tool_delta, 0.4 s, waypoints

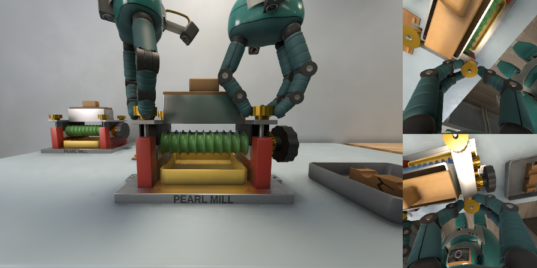R 81 -19 190, 0 100 0, 99 0 -15, 19, tips 0 -18 144, 12 15 145, -12 22 146. L -78 -17 185, 0 100 1, 48 1 -88, 20, tips 0 21 144, 12 -19 147, -12 -15 146. Base. Head 1 6. Camera 107, 0 10 99, 100 0 0

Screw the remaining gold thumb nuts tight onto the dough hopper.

R496501494500499500516t500490501i500512501m500505500 L502501494500500501518t500508501i500491500m500487500 B500500500 E499500
